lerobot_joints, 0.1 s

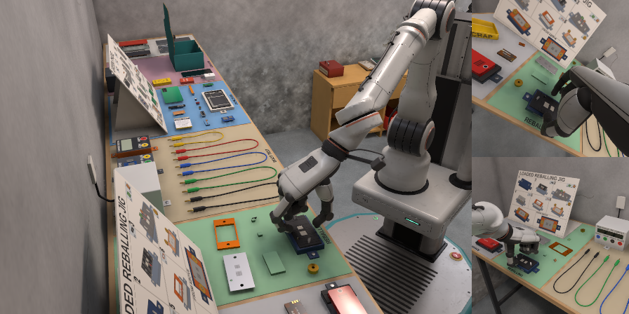R joints -5 -3 118 -43 41 46, 607 0 30, 5 4 -100, 87 -49 2, 33, tips 20 30 160, 23 103 158, 9 64 89, -14 61 80, -32 59 73. Torso joints 278. Base. Camera 1254 452 721, -59 -61 -53, -70 71 -4
{"j1.pos": -5.1, "j2.pos": -3.1, "j3.pos": 117.7, "j4.pos": -43.2, "j5.pos": 41.1, "j6.pos": 46.5, "grip.pos": 24, "thumb_x.pos": 19.9, "thumb_y.pos": 29.6, "thumb_z.pos": 160.2, "index_x.pos": 22.8, "index_y.pos": 102.6, "index_z.pos": 158.4, "middle_x.pos": 8.9, "middle_y.pos": 64.3, "middle_z.pos": 89.3, "ring_x.pos": -14.4, "ring_y.pos": 60.5, "ring_z.pos": 79.6, "little_x.pos": -31.6, "little_y.pos": 58.9, "little_z.pos": 72.6, "t1.pos": 277.9, "forward.pos": 0.0, "left.pos": 0.0, "turn_left.pos": 0.0}

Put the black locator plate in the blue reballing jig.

{"j1.pos": -0.4, "j2.pos": -1.6, "j3.pos": 113.7, "j4.pos": -34.5, "j5.pos": 39.7, "j6.pos": 36.1, "grip.pos": 13, "thumb_x.pos": 24.9, "thumb_y.pos": 41.6, "thumb_z.pos": 154.2, "index_x.pos": 24.7, "index_y.pos": 91.6, "index_z.pos": 156.4, "middle_x.pos": 8.9, "middle_y.pos": 62.2, "middle_z.pos": 105.3, "ring_x.pos": -14.4, "ring_y.pos": 57.5, "ring_z.pos": 93.6, "little_x.pos": -29.6, "little_y.pos": 55.9, "little_z.pos": 84.6, "t1.pos": 278.0, "forward.pos": -0.1, "left.pos": -0.1, "turn_left.pos": 0.0}
